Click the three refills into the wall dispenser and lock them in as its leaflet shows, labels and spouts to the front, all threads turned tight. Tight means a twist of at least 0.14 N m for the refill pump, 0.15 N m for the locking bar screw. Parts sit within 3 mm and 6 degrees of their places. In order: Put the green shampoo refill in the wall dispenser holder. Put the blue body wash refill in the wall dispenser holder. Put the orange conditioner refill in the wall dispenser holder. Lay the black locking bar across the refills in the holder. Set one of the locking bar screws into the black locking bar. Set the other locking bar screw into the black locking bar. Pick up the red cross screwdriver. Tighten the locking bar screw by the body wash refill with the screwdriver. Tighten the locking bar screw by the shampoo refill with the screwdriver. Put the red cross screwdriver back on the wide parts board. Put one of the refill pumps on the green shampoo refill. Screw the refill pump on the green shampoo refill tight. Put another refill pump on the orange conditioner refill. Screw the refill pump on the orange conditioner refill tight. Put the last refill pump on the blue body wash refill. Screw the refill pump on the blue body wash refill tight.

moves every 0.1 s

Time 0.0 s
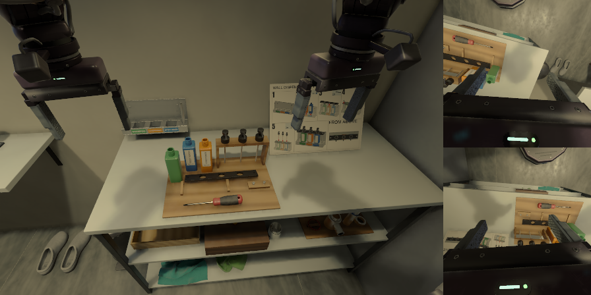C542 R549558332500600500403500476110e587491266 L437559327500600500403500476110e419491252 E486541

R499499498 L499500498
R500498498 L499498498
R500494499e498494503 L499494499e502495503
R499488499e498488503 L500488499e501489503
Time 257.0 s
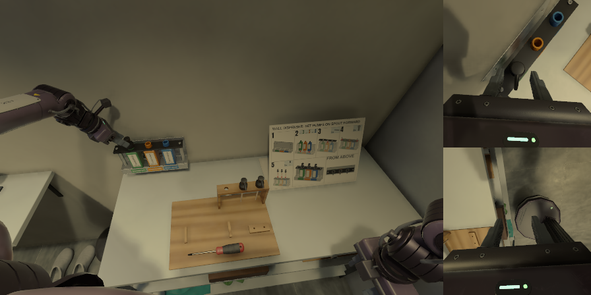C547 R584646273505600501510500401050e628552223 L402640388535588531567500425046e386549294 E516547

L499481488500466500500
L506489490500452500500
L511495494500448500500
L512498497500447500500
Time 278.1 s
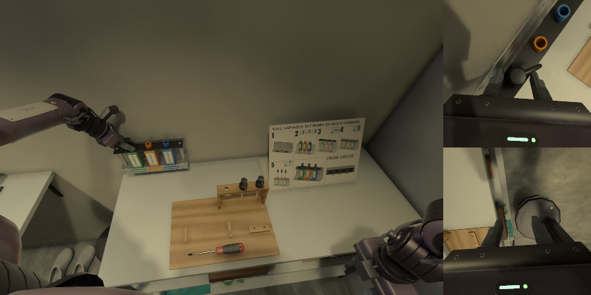C547 R584647273505600501510500401050e628552223 L405650391537588529562499421046e392555301 E516547

L500497498
L496487495
L491476491501499500500
L490471488501492500500
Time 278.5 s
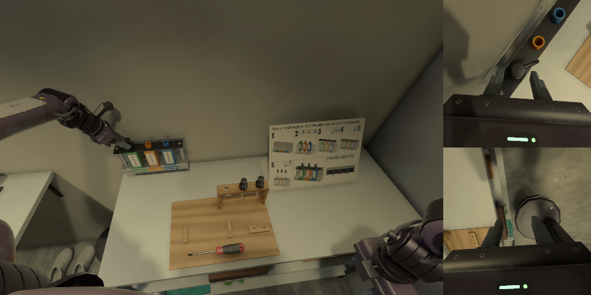C548 R584647273505600501510500401050e628552222 L402643389536588530564500423046e389552297 E516547

L492472486500482500500
L499481487499467500500
L507490490499453500500
L511495494500447500500
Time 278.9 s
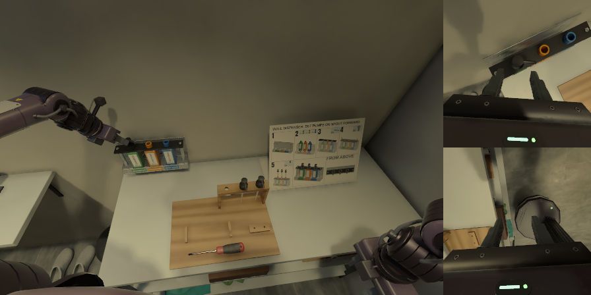C547 R584647274505600501510500401050e628552223 L403637385515588544595499470046e380551285 E516547

L512498498500446501500e505497510
L512499501500448501500e517496528
L512500502500449500500e527496539
L509501504500448500500e539498547
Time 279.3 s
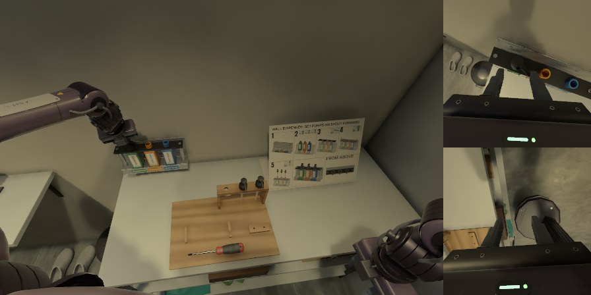C547 R584647274505600501510500401050e628552223 L408637385478589541588500547046e385550293 E516547

L506502508501446501500e553501555
L501510509500453501500
L495520508500465500500
L490524506500478500500
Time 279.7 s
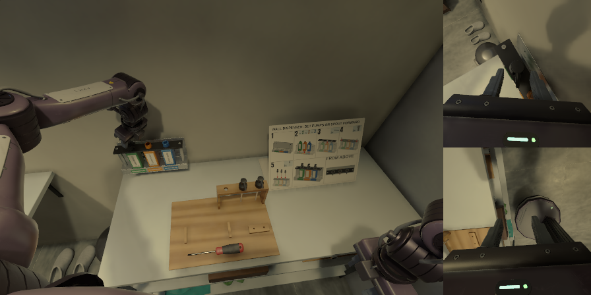C548 R583647273504600501510500401050e627552223 L407644389458588521544500590046e405553311 E516547

L489523503500490500481
L490516501
L494509500
L498503500
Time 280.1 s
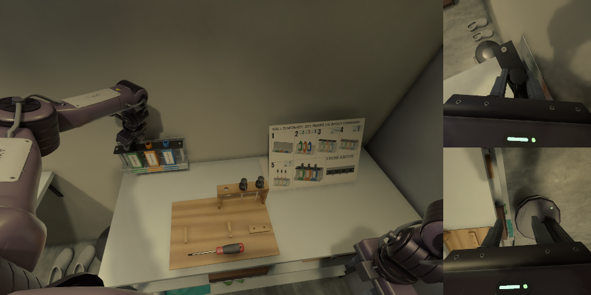C547 R584647273505600501510500401050e628552223 L404650391457588518539500592031e411558314 E516547

L499501498500500500500
hold
hold
hold
hold
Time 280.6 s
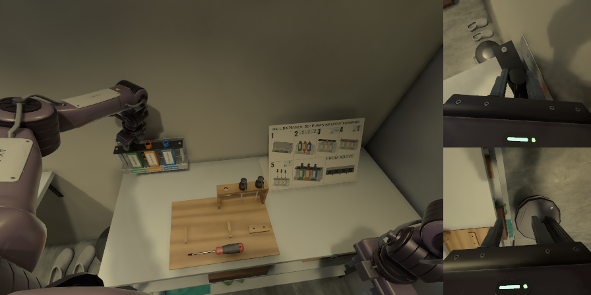C547 R584647273504600501510500401050e627552223 L404650391457588519539500592031e411558314 E516547

L499501499500515500500
L500501499500531500500
L500501500500542500500
L500502499500547500500
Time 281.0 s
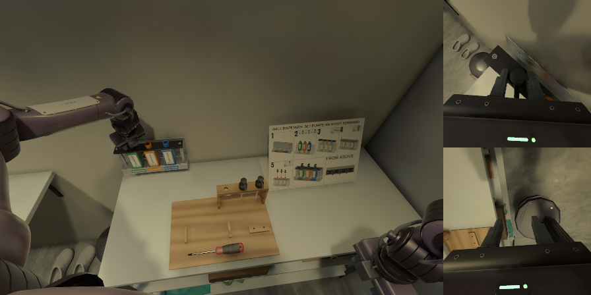C547 R584647273504600501510500401050e627552223 L404650392470588537578500563031e399555307 E516547

L500502499500547500500
L501501499499543500500
L501501499499532500500e488496488
L501501499500520500500
